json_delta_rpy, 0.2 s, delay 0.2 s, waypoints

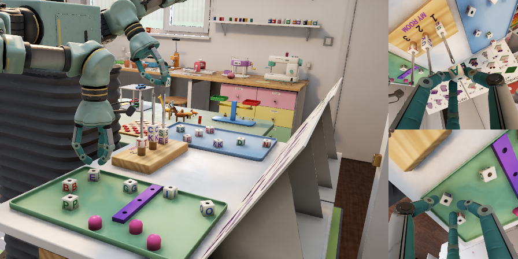R 416 -296 72, 0 0 -100, 39 -92 0, 33, tips 0 -40 147, 15 8 146, -15 8 147. L 437 -11 242, 60 -1 -80, 1 100 0, 20, tips 0 32 148, 10 -6 148, -9 -6 148. Base. Camera 959 -946 395, -38 88 -28, 91 41 5

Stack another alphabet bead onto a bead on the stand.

{"right": {"position": {"x": -0.6, "y": -2.8, "z": -8.1}, "rotation": {"roll": -0.1, "pitch": -0.1, "yaw": 0.7}, "grip": 0.24, "thumb": {"thumb_x": 0.0, "thumb_y": -0.4, "thumb_z": -0.1}, "index": {"index_x": 0.5, "index_y": 0.5, "index_z": 1.0}, "middle": {"middle_x": -0.1, "middle_y": 0.0, "middle_z": 0.0}}, "left": {"position": {"x": -0.2, "y": -1.2, "z": -11.9}, "grip": 0.04, "thumb": {"thumb_x": 0.0, "thumb_y": -8.5, "thumb_z": -2.4}, "index": {"index_x": -2.2, "index_y": 5.5, "index_z": -1.7}, "middle": {"middle_x": 3.2, "middle_y": 6.1, "middle_z": -2.6}}, "base": {"forward": 0.4, "left": -0.2, "turn_left": 0.0}}
